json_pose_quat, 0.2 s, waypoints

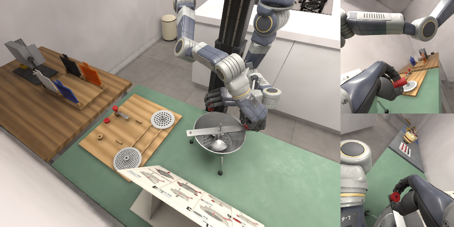R 443 325 174, 0 0 -100, 4 100 0, 24, tips 15 27 124, 24 65 126, 6 66 126, -10 40 65, -21 39 59. L 388 136 144, 23 -71 -66, -51 49 -70, 18, tips 16 -31 124, 21 -64 126, 5 -64 125, -13 -63 122, -28 -61 109. Base. Camera 916 357 710, -49 -43 -76, -60 80 -5
{"right": {"position": [0.443, 0.325, 0.174], "rotation": [0.001, -0.019, -1.000, -0.002], "gripper": 0.024, "thumb": [0.015, 0.027, 0.124], "index": [0.024, 0.065, 0.126], "middle": [0.006, 0.066, 0.126], "ring": [-0.010, 0.040, 0.065], "little": [-0.021, 0.039, 0.059]}, "left": {"position": [0.388, 0.136, 0.144], "rotation": [0.009, 0.294, -0.863, 0.411], "gripper": 0.018, "thumb": [0.016, -0.031, 0.124], "index": [0.021, -0.064, 0.126], "middle": [0.005, -0.064, 0.125], "ring": [-0.013, -0.063, 0.122], "little": [-0.028, -0.061, 0.109]}, "base": [0.000, 0.000, 0.000]}

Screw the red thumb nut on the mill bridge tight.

{"right": {"position": [0.444, 0.325, 0.174], "rotation": [0.002, -0.106, -0.994, -0.001], "gripper": 0.008, "thumb": [0.017, 0.040, 0.121], "index": [0.023, 0.058, 0.124], "middle": [0.006, 0.060, 0.123], "ring": [-0.010, 0.040, 0.063], "little": [-0.021, 0.039, 0.056]}, "left": {"position": [0.388, 0.136, 0.143], "rotation": [0.010, 0.295, -0.863, 0.410], "gripper": 0.003, "thumb": [0.016, -0.042, 0.121], "index": [0.021, -0.058, 0.123], "middle": [0.004, -0.060, 0.123], "ring": [-0.012, -0.060, 0.121], "little": [-0.027, -0.059, 0.108]}}
